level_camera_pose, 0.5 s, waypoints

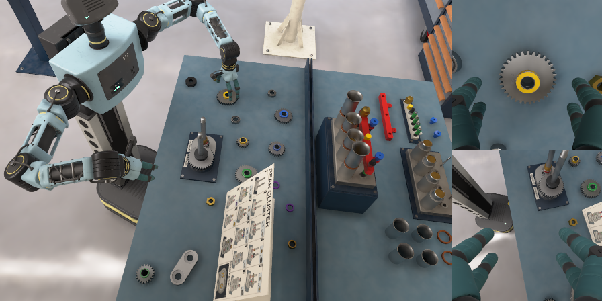R -245 948 556, 16 86 48, 95 0 -32, 79, tips 19 -48 131, 19 48 131, -19 48 131, -19 -48 131. L 47 1182 1133, 0 100 0, -47 0 88, 111, tips 19 64 131, 19 -64 131, -19 -64 131, -19 63 131. Base. Camera 2113, 3 83 55, 100 -3 0
R439737389516586548595500468079t500500500i500500500m500500500r500500500 L512795533500600500453500588111t500500500i500500500m500500500r500500500 B500500500

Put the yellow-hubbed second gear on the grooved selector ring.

R439737389516586548595500468080 L512807534500600500453500588110
